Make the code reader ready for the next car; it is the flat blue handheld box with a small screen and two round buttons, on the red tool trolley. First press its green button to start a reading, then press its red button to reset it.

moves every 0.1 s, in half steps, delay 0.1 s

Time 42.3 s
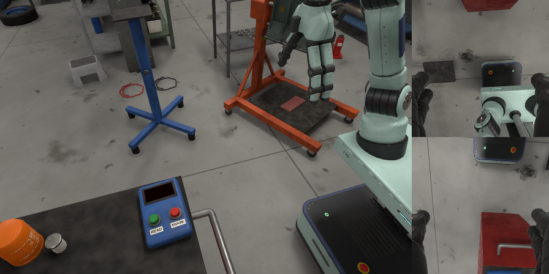C544 R555590396500600500527500404152t500408677i515590678m485590678e618556448 L589574303500600500474500596152t500592677i515409678m485409678e661551325

hold
R489498491496504502500
R472496477491510504500
R449494460481516507500
R430494446475522510500
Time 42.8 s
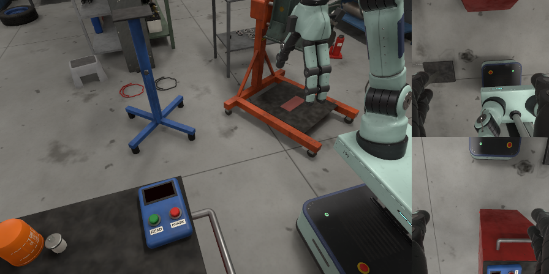C544 R551590393498600495522496403152t500408677i515590678m485590678e617556446 L589574303500600500474500596152t500592677i515409678m485409678e661551325

R418492435471528512500
R409492430467530514500
R405492430464532515500
R407494433463532517500
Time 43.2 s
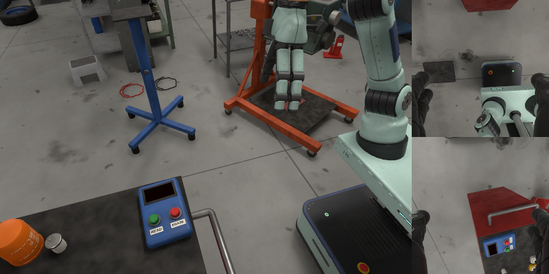C544 R533588378487596476503477403152t500408677i515590678m485590678e608561441 L589574303500600500474500596152t500592677i515409678m485409678e661551325

R409496435463532517500
R411498436463532517500
R411502438462532518500
R413506442462532518500
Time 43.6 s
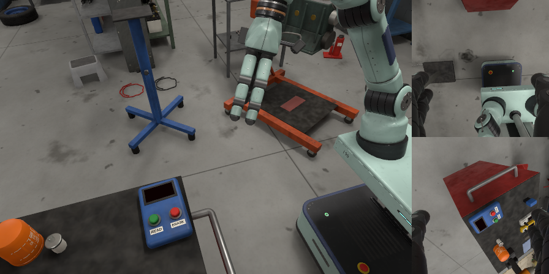C544 R514588364470586459485453413152t500408677i515590678m485590678e602565438 L589574303500600500474500596152t500592677i515409678m485409678e661551325

R417506444460532517500
R420510447461532516500
R423516446463532517500
R425520447463532517500
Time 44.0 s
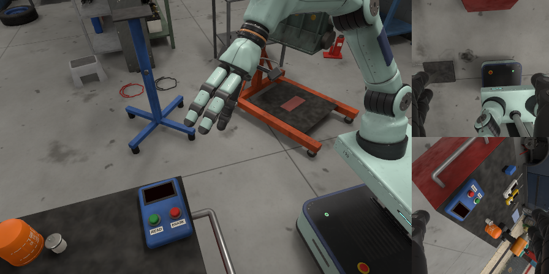C544 R496590352451570448473431433152t500408677i515590678m485590678e599567439 L589574303500600500474500596152t500592677i515409678m485409678e661551325

R428524449463532517500
R432526454466532516500
R439528454469530516500
R444530457470526514500
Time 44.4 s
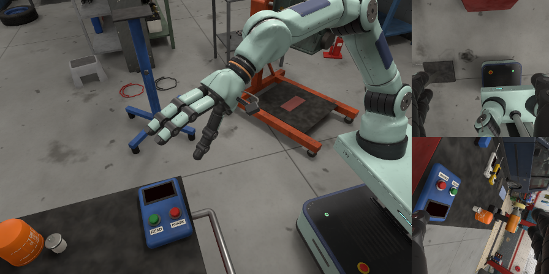C544 R480595342432551447468415459152t500408677i515590678m485590678e597568435 L589574303500600500474500596152t500592677i515409678m485409678e661551325

R453528463473524513500
R463524472479520510500
R476516478485514509500
R488508490
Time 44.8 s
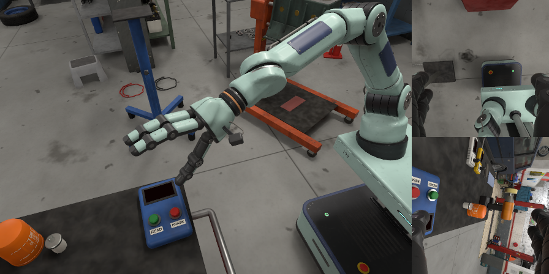C544 R470600335421537450469407480152t500408677i515590678m485590678e597570423 L589574303500600500474500596152t500592677i515409678m485409678e661551325

hold
R500498500
hold
R493502493
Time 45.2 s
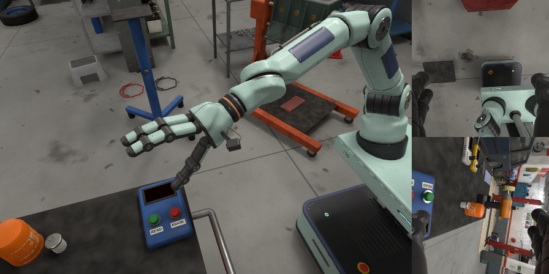C544 R469600334420534451471406482152t500408677i515590678m485590678e598571419 L589574303500600500474500596152t500592677i515409678m485409678e661551325

R475508479
R459516464
R448524455
R449530458
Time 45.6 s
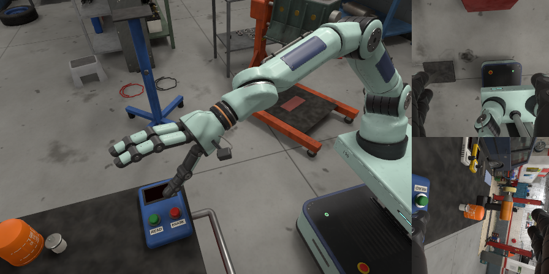C544 R463603329420535451470406482152t500408677i515590678m485590678e593576415 L589574303500600500474500596152t500592677i515409678m485409678e661551325

R460538470
R477540480
R489534491
R498528496
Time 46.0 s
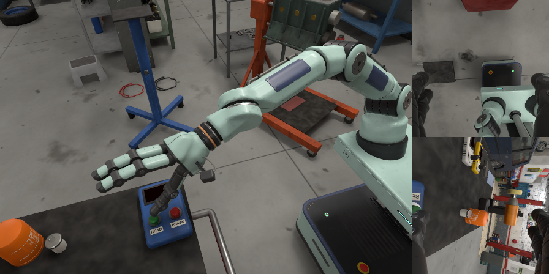C544 R456611323420535451470406482152t500408677i515590678m485590678e585588408 L589574303500600500474500596152t500592677i515409678m485409678e661551325

R500522500
R502518501
R500514500
Rt500495498
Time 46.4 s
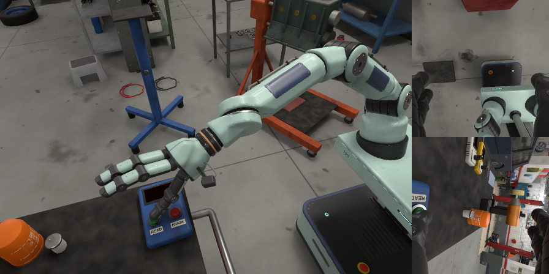C544 R457614323420534451471406482152t500412678i515590678m485590678e585588408 L589573303500600500474500596152t500592677i515409678m485409678e661551325

hold
R496510500t500493497
R496502500t500492497
R496480500t500491496
R503462502t500491496
R519458507
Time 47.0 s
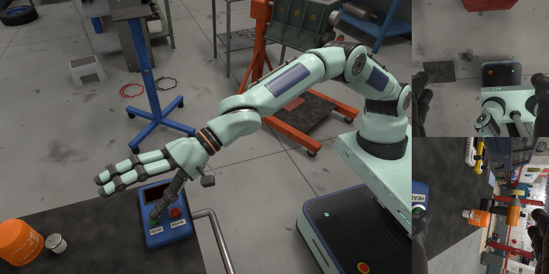C544 R456612323420535451470406482152t500409677i515590678m485590678e585589408 L589574303500600500474500596152t500592677i515409678m485409678e661551325

R534468510t500501500
R545486512t500504502
R548500514
R541516514
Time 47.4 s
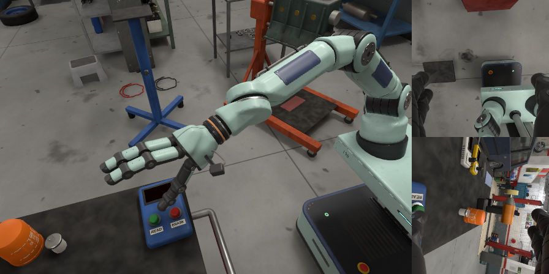C544 R461606324420534451471406482152t500405675i515590678m485590678e591581410 L589574303500600500474500596152t500592677i515409678m485409678e661551325

R527526510
R511532505
R503530502
R500524500
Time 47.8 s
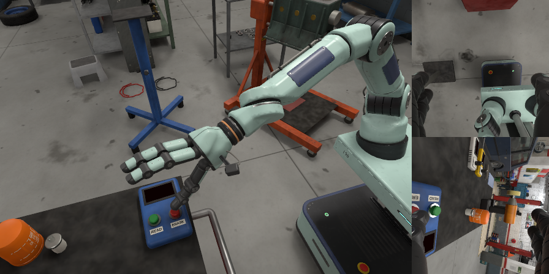C544 R468611327420534451471406483152t500408677i515590678m485590678e597575410 L589574303500600500474500596152t500592677i515409678m485409678e661551325

R500518500
hold
R498510499
Rt500496498
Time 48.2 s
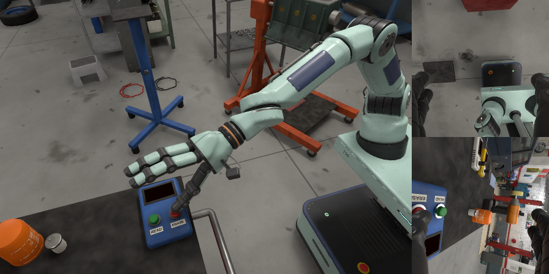C544 R469614327420534451471406482152t500411678i515590678m485590678e598575409 L589574303500600500474500596152t500592677i515409678m485409678e661551325

Rt500495498
R498496499t500494497
R500472500t500493497
R507440504
R520412513
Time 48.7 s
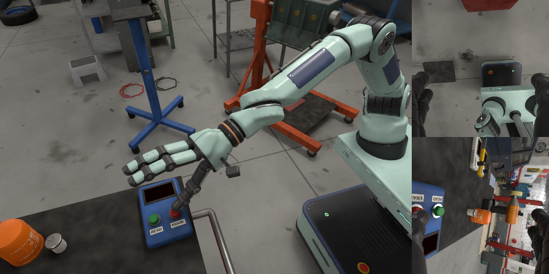C544 R469610327420535451470406482152t500407676i515590678m485590678e598575410 L589574303500600500474500596152t500592677i515409678m485409678e661551325

R535402523t500501501
R550410530t500503501e538456548
R555430533e544456547
R550452530e542464539
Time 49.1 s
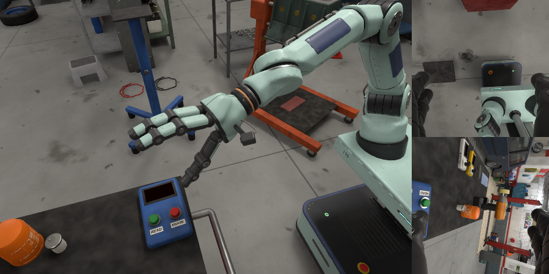C544 R477591332420534451471406482152t500407676i515590678m485590678e603567418 L589574303500600500474500596152t500592677i515409678m485409678e661551325

R535470523
R517488511
R505498503
hold
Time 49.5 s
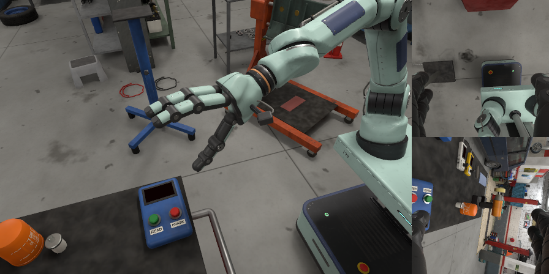C544 R483586336420534451471406482152t500408676i515590678m485590678e610562424 L589574303500600500473500596152t500592677i515409678m485409678e661552325

hold
hold
hold
hold
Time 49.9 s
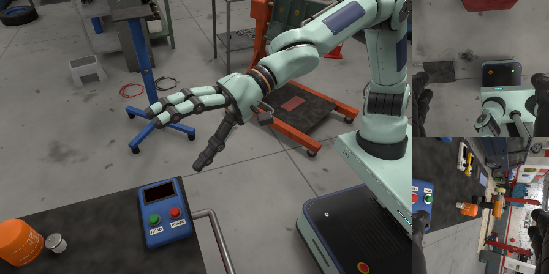C544 R483586336420534451471406482152t500408676i515590678m485590678e610562424 L589574303500600500474500596152t500592677i515409678m485409678e661552325

hold
hold
hold
hold
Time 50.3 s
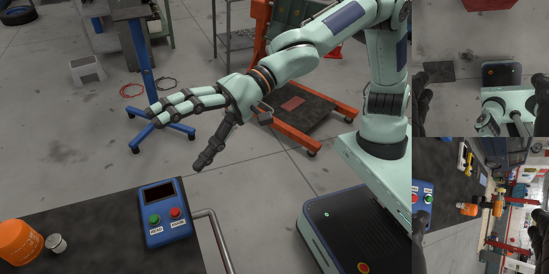C544 R483586336420534451471406482152t500408676i515590678m485590678e610562424 L589574303500600500474500596152t500592677i515409678m485409678e661552325

done
